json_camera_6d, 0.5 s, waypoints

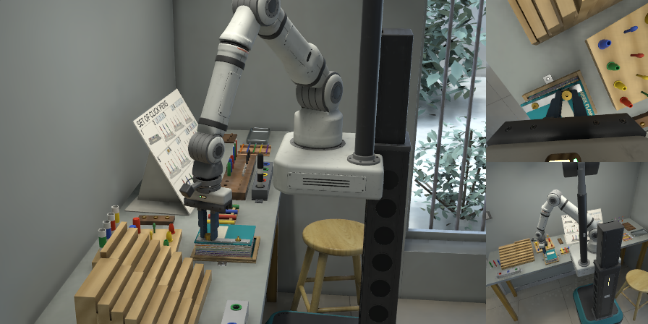R -85 177 1620, 1 95 32, -90 -13 41, 18. Base. Camera 1531, 0 -95 -32
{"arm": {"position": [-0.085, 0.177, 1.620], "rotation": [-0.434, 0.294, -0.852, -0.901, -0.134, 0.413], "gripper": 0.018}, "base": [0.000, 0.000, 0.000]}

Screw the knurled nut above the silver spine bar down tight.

{"arm": {"position": [-0.088, 0.178, 1.618], "rotation": [-0.999, 0.019, -0.045, -0.049, -0.319, 0.946], "gripper": 0.000}, "base": [0.000, 0.000, 0.000]}
